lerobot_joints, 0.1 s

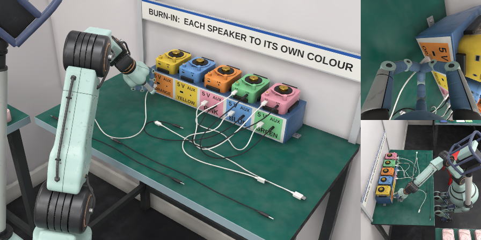R joints -34 13 95 -53 40 122, 586 230 46, 62 -9 -78, 41 -80 43, 0, tips 0 -9 133, 6 3 131, -8 5 133. Torso joints 11. Base. Camera -481 -704 828, 67 50 -54, 60 -80 1
{"j1.pos": -33.5, "j2.pos": 12.6, "j3.pos": 95.1, "j4.pos": -53.0, "j5.pos": 40.2, "j6.pos": 122.0, "grip.pos": 0, "thumb_x.pos": 0.0, "thumb_y.pos": -8.8, "thumb_z.pos": 132.8, "index_x.pos": 5.7, "index_y.pos": 3.2, "index_z.pos": 131.1, "middle_x.pos": -7.5, "middle_y.pos": 5.3, "middle_z.pos": 133.2, "t1.pos": 11.4, "forward.pos": 0.0, "left.pos": 0.0, "turn_left.pos": 0.0}

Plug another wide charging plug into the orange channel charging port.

{"j1.pos": -33.3, "j2.pos": 13.2, "j3.pos": 94.0, "j4.pos": -52.7, "j5.pos": 40.4, "j6.pos": 121.6, "grip.pos": 0, "thumb_x.pos": 0.0, "thumb_y.pos": -4.2, "thumb_z.pos": 129.7, "index_x.pos": 2.1, "index_y.pos": 0.8, "index_z.pos": 128.4, "middle_x.pos": -1.1, "middle_y.pos": 0.9, "middle_z.pos": 128.5, "t1.pos": 11.4, "forward.pos": 0.2, "left.pos": 0.0, "turn_left.pos": 0.0}
